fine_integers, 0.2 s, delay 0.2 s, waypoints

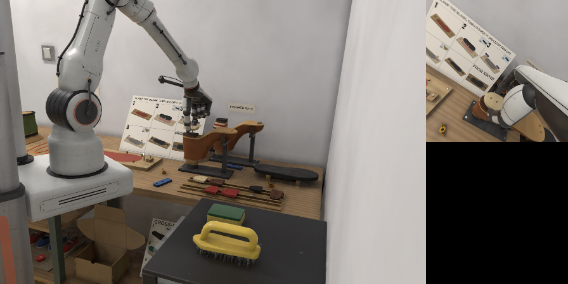R 631 157 202, -1 2 -100, 88 48 0, 29, tips 22 32 176, 22 101 178, 9 64 89, -14 61 79, -31 59 72. Base. Camera -328 -963 577, 67 69 -29, 72 -69 5
63066,15725,20242,-15953,-26871,-219,2871,2157,3225,17608,2152,10081,17775,917,6370,8874,-1417,6096,7945,-3117,5947,7246,0,0,0

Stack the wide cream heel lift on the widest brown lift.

63046,15796,18891,-15949,-26885,-220,1255,2231,4092,17443,2261,9109,17596,920,6373,8865,-1433,6086,7945,-3005,5852,7316,-22,-19,0
